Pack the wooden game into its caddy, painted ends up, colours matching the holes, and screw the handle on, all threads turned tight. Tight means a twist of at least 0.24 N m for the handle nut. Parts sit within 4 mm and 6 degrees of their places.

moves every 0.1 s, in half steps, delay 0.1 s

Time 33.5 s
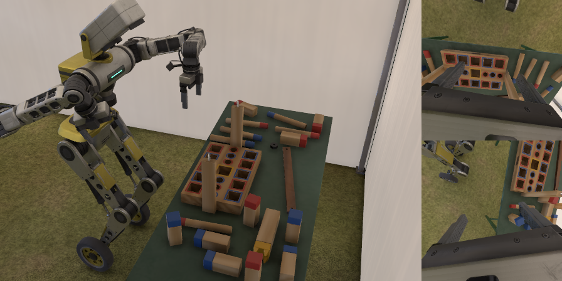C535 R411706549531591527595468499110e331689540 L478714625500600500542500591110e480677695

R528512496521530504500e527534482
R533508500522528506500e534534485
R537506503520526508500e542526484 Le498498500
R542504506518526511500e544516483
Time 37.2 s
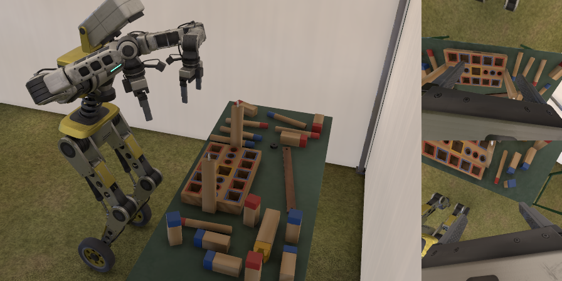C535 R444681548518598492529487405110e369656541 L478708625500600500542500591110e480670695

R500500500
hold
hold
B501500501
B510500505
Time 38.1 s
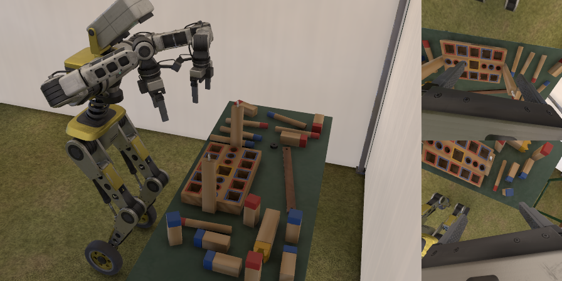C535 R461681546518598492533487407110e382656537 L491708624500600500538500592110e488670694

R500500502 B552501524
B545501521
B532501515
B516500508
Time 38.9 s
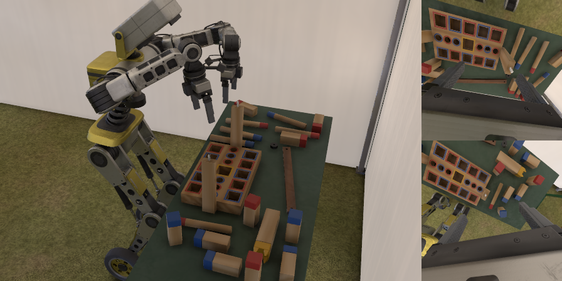C535 R491681544519598494540487409110e418655528 L515708624500600500531500595110e509670694

hold
hold
R492526489500502502500
R481556475503504504490
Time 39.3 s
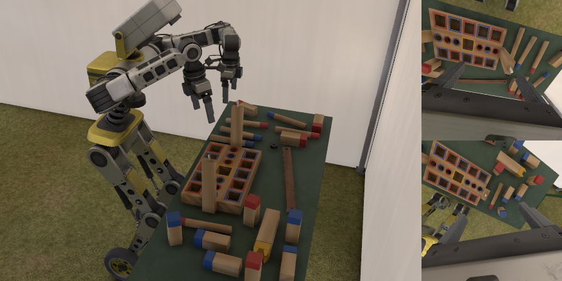C535 R491683543518598494540487409110e417657528 L516708625500600500531500595110e509670694

R472584461503506505500
R464602454504508507480
R460614451504508507500
R459616449504508507487
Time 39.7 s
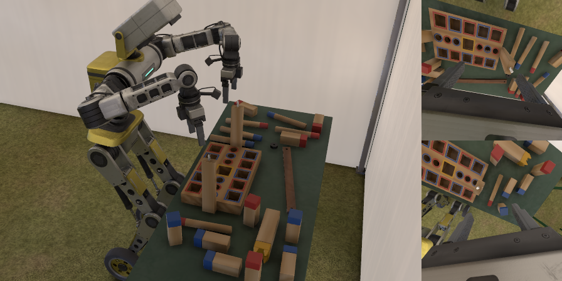C535 R483705533513599496535491407082e408669521 L516708624500600500531500595110e509670694

R459616449504508507500e454550487
R459616449504508507500
R459616449504508507500
R461616449504510509500
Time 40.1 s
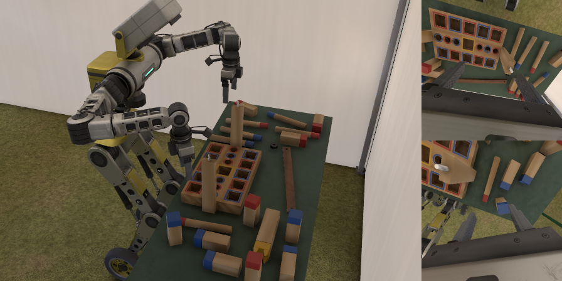C535 R475728523508600498530495405069e401678519 L516708624500600500531500595110e509670694

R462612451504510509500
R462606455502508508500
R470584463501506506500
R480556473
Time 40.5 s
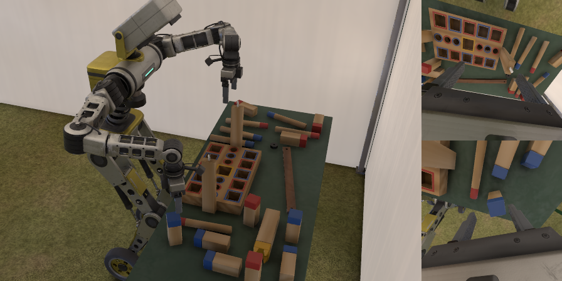C535 R466754512500600500524500403069e396686519 L516708624500600500531500595110e509670694

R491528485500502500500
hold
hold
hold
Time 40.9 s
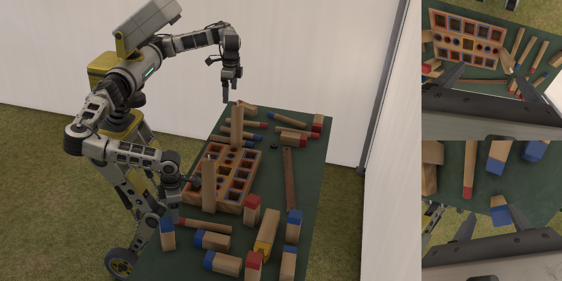C535 R465757510500600500523500403069e395687519 L516708624500600500531500595110e509670694

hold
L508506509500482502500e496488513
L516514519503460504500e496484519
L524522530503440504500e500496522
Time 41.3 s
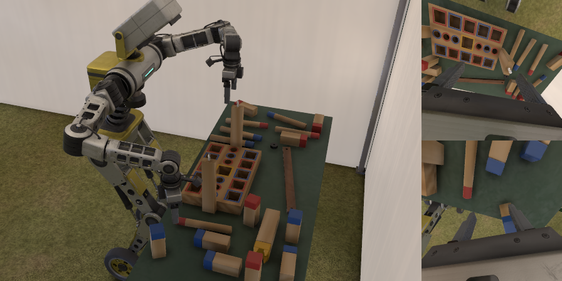C535 R465757510500600500523500403069e395687519 L517709626498600501516499599110e509668696

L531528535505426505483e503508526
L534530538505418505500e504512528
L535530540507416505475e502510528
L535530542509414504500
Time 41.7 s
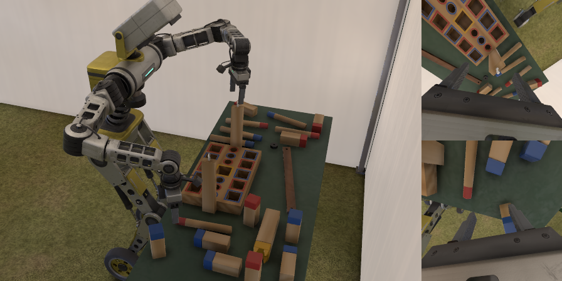C535 R465757510500600500523500403069e395687519 L525716635493600503457495590077e509670702

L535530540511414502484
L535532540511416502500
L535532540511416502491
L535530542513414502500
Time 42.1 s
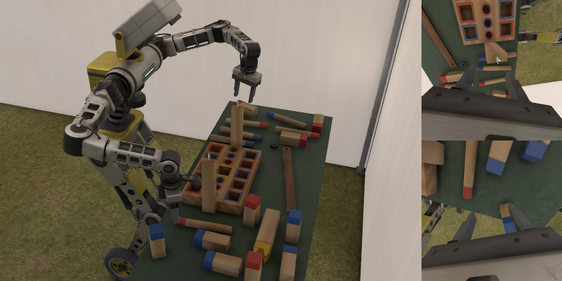C535 R465757510500600500523500403069e395687519 L531722643489599505415488552052e510672706

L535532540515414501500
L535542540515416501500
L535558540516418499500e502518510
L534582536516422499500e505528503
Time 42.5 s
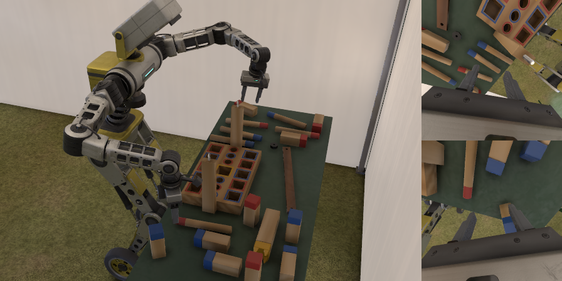C535 R465757510500600500523500403069e395687519 L539731652484598507402485488052e510676709

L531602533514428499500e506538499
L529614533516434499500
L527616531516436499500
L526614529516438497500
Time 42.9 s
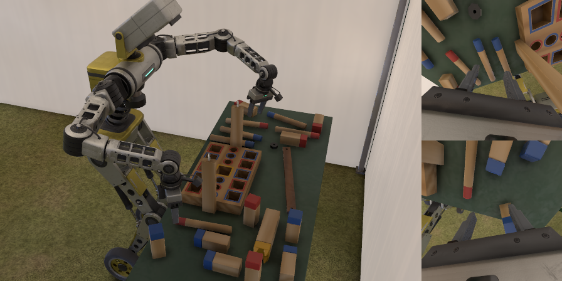C535 R465757510500600500523500403069e395687519 L547757660479597510427491432052e512687708

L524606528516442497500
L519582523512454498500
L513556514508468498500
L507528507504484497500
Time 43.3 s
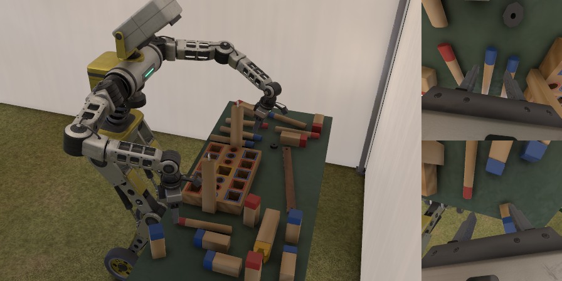C535 R465757510500600500523500403069e395687519 L551775665476596511456499410052e512698703

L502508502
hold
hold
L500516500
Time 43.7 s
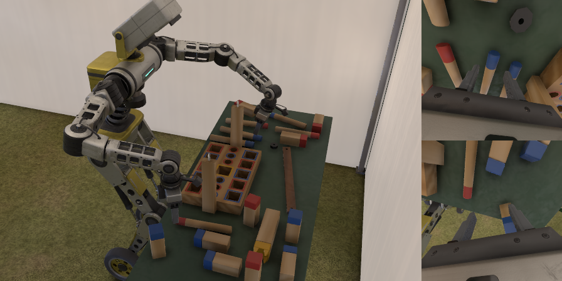C535 R465757510500600500523500403069e395687519 L551777666477597511458500409052e512698703

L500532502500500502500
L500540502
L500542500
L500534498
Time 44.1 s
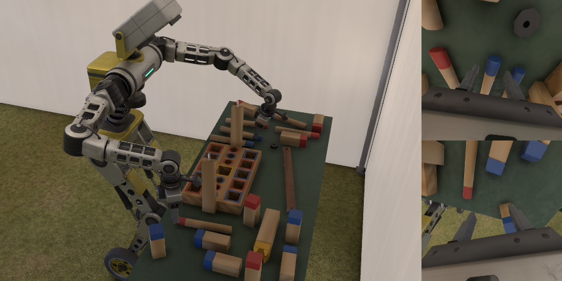C535 R465757510500600500523500403069e395687519 L551784666476596511458500409052e511702700

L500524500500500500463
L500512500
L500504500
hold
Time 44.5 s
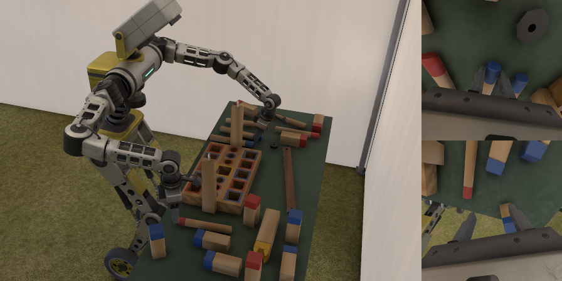C535 R465757510500600500523500403069e395687519 L551788666476596511458500409027e510706698

R498498498 L500496500
R490490490 L500474498
R479482478 L498446492498502498500
R468484462 L490416480492506500500
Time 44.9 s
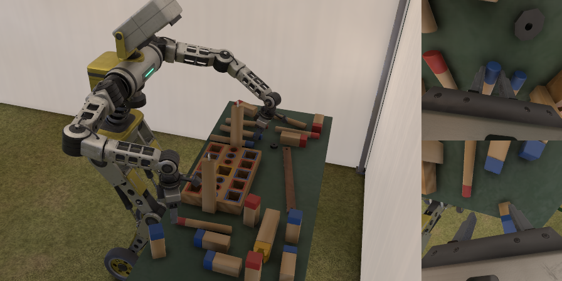C535 R463755508500600500523500403069e393688519 L551782665477597510457499410027e511702701

R462490453 L484394469486508501500
R465500460 L480386461482508502500
R474508473 L479384455482510502500
R487508484 L479384455482510500500e496440519
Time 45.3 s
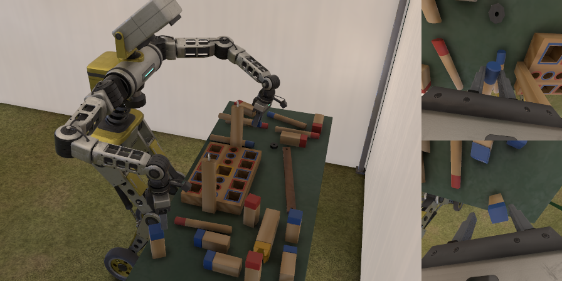C535 R456754500500600500523500403069e388689520 L547761658477597501452490413027e512692708

L477384456481510498500e495442515
R500500500 L477384456481512498500
L478386453482512500500
L478386453479510498500
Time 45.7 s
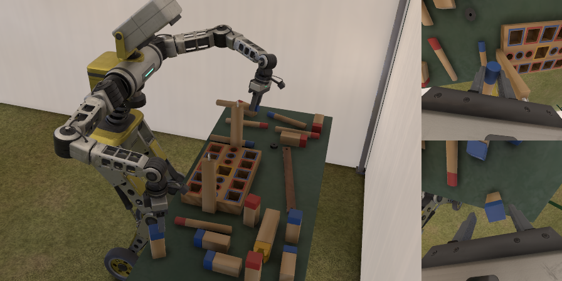C535 R455755499500600500523500403069e387690520 L542732647479597487443477421027e510678711

L476388450479512496500
L469400437475514495500
L461420418466518493500
L454456401458522486500
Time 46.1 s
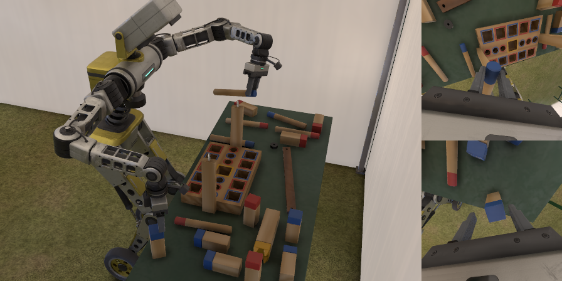C535 R455755499500600500523500403069e387690520 L536712635481594473436467431027e509672710

L449488390454524483500
L446512384453524479500
L446524384453522477500e509534486
L444528385452520475500
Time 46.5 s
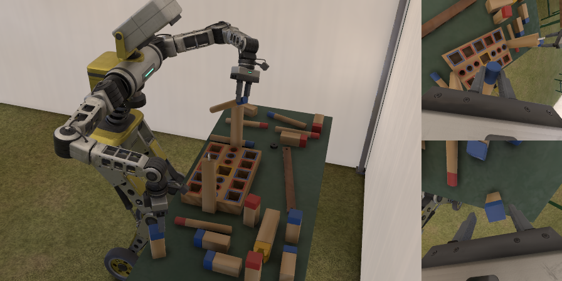C535 R455755499500600500523500403069e387690520 L524711607488580442418459461027e510677708

L444530385454520473500
L447530386455518468500
L447528388454514466500
L449524398459510467500
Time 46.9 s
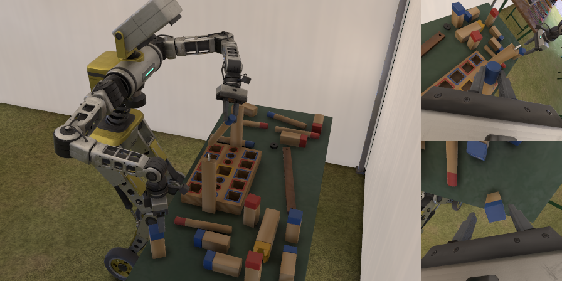C535 R455755499500600500523500403069e387690520 L513716585494561421407469483027e512684702

L453522407464508471500
L454524411465508470500e492574438
L456526413467506470500e480618439
L465528425471502475500e469622445
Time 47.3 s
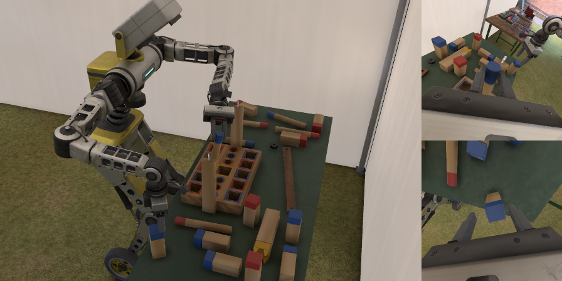C535 R455755499500600500523500403069e387690520 L502721562501535406400492496027e510701685

L478536453480500484500e470590463
L489536478490500490500e478558482
L496522491e488528492
Le495508497
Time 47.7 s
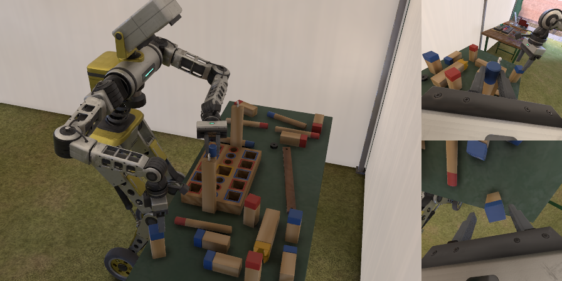C535 R455755499500600500523500403069e387690520 L498727555503526403400500497027e506714680

hold
hold
L500508502502500500500
L501514504
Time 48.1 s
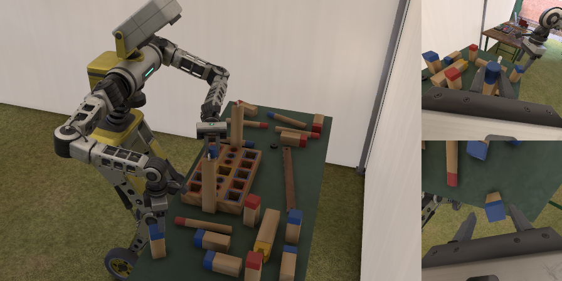C535 R455755499500600500523500403069e387689520 L498728555503526403400500497027e505715680

L503520504
L502524502
L500534500
L498540500
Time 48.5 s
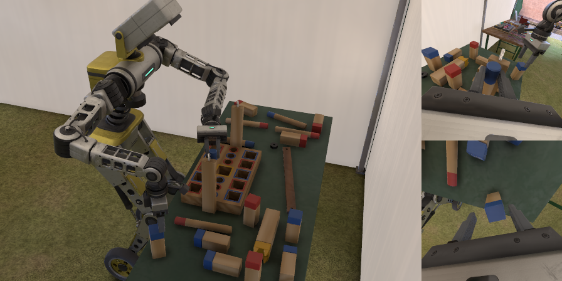C535 R455755499500600500523500403069e387689520 L499734555503527404400500497027e504719680

L498536500
L500528500500500500513
L500516500
hold
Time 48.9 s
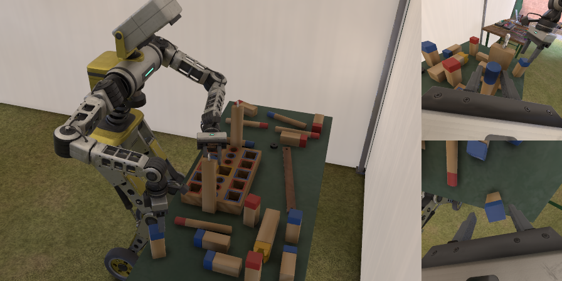C535 R455755499500600500523500403069e387689520 L499740555503527404400500497040e502722680

hold
L500496500
L501474504500498502500
L505452515502496508500
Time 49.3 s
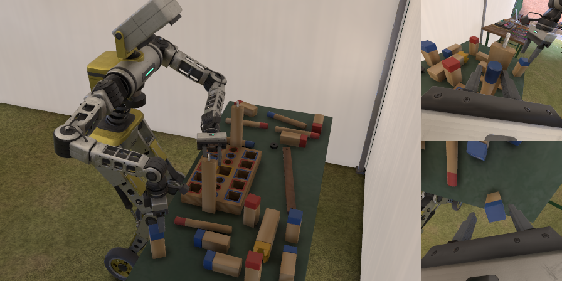C535 R455755499500600500523500403069e387689520 L499738556503527404400499496040e502722681

L511450545507488525500
L517458576511480543500e519488564
L522466602511474557500e515494585
L528468619511468567505e505502597
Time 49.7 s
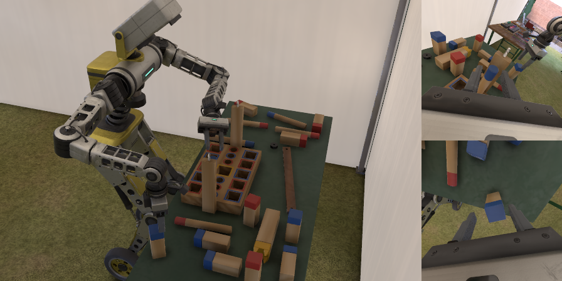C535 R455755499500600500523500403069e387690520 L501729568507533406404477485040e505720688

L529470627510462569500e498502602
L528470629510460569507e493494599
L527472627509458567500e489486598
L529470627507454566506e483478599
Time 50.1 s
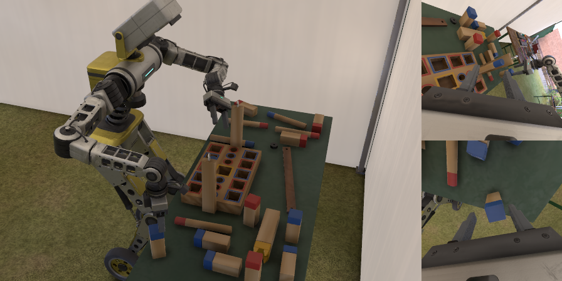C535 R455755499500600500523500403069e387690520 L507722596513545412436436458050e505719711

L530470629507452566500e477472598
L530474629507450564507e470466596
L530488629504448562500e458466598
L528504629502446561505e444466599
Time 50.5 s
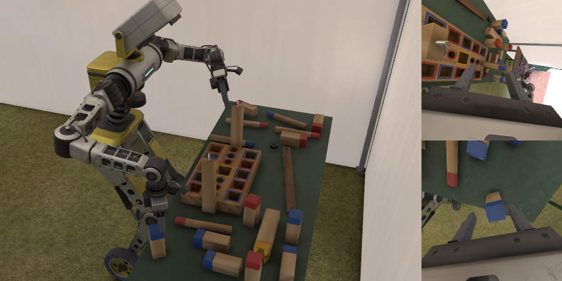C535 R455755499500600500523500403069e387690520 L514716628521558421500420440063e497711738

L529530625501444557500e430468600
L528556621500444553500
L528568619500446549500
L527570617499446547500
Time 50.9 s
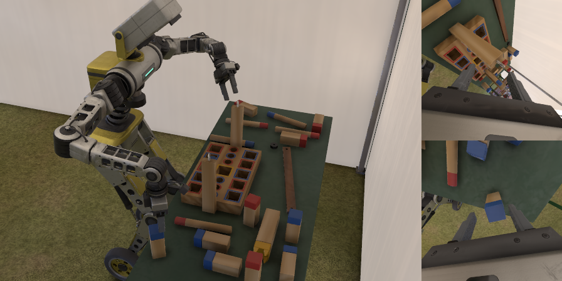C535 R455755499500600500523500403069e387689520 L520726655526568431555431453068e480703759

L525570615499444545500
L525568615498442541500
L525568615496440540500
L525570615495440538500
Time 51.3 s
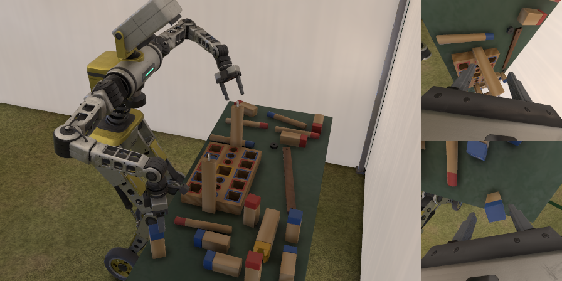C535 R455755499500600500523500403069e387689520 L525740678530575441585451482068e467692767

L526570617495440536500
L526568617495438534500
L525568615494436532500
L525568615494436530500
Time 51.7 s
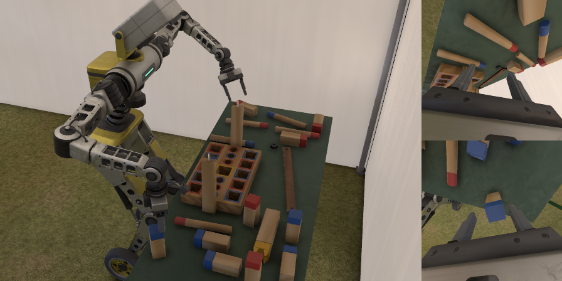C535 R455755499500600500523500403069e387689520 L530755704535581453593477528068e459682770

L525566613493438528500
L522562608493440524500
L517550584493452518500
L512534559496466511500
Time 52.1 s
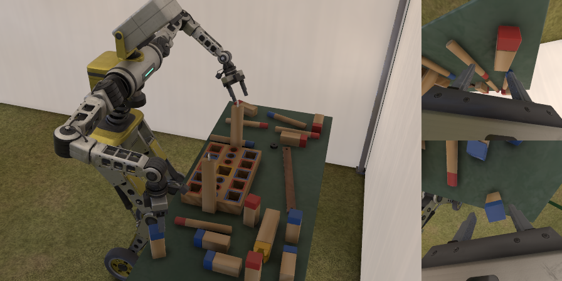C535 R455755499500600500523500403069e387689520 L535769728537586464573497568068e459681770

L506518529499482506500
hold
L500500500
hold
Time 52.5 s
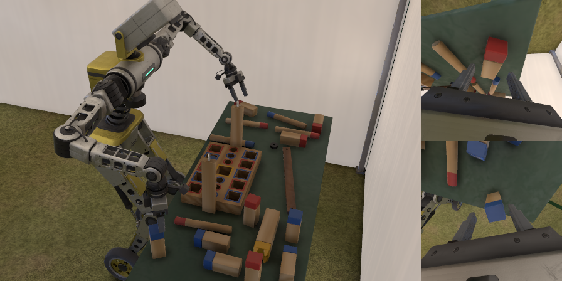C535 R455755499500600500523500403069e387689520 L536772734538587468564500576068e460683769

L500502500
L500520500
L500540502500502498500
L500552502
L500556500
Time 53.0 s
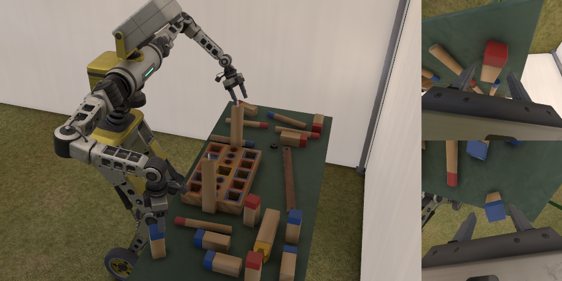C535 R455755499500600500523500403069e387689520 L536778734538586467565500576068e462687769

L500546498
L498532500500500500464
L500516500
hold
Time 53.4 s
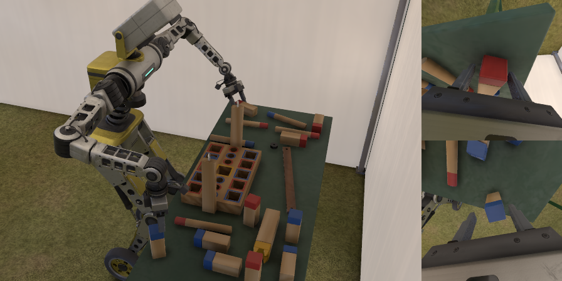C535 R455755499500600500523500403069e387689520 L536787734538586467565500576054e464692768

L500500500
R498502498 L500496500
R486508491500496500500 L499476494502504500500
R476516484500494500500 L495454483504512497500
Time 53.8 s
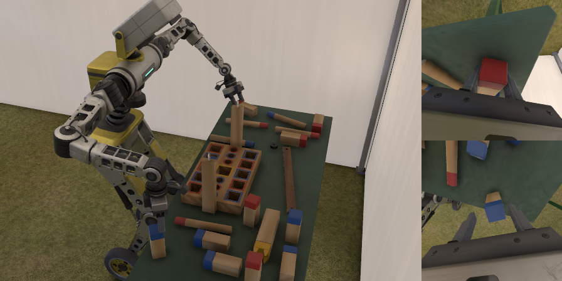C535 R455755498500600500523500403069e387690520 L536787734538587467566500575045e464692768

R481512487500496500500 L485446454507530493500
L474448424510550488500
L468452400513566481500
L463454387512574479500
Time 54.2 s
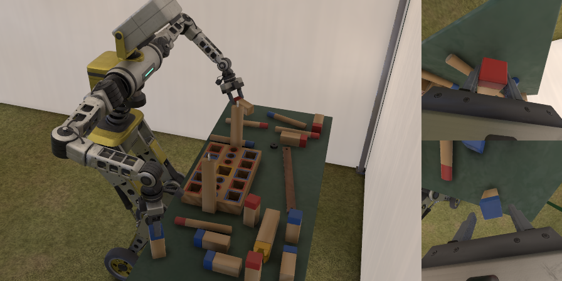C535 R452757496500600500526500403069e385691521 L532776721534586463584490553045e462686769

L462456381510576478500
L462454381509576474500
L460454382506576470500
L460454382504576471500
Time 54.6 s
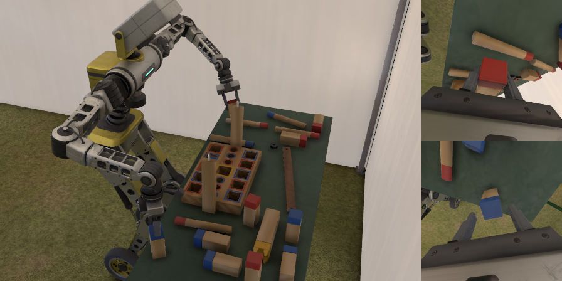C535 R452757496500600500526500403069e385690521 L523764692524584451594467489045e465691768

L460454384502574469500
L462454383499574465500e544554473
L460454384499574464500e554554463
L460454384497572464500e561558449
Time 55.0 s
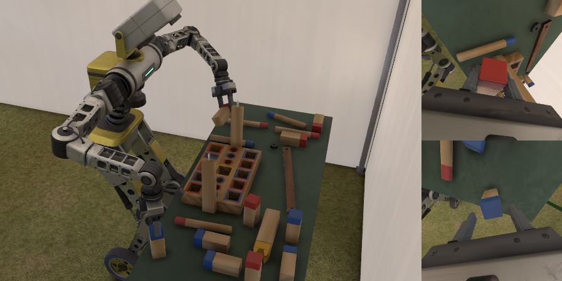C535 R452757496500600500526500403069e385690521 L515756669515581443567449446045e471701764

L460454384494570462500e565558436
L460454384492570461500e567554425
L460454384490568459500e567544415
L460454384489568455500
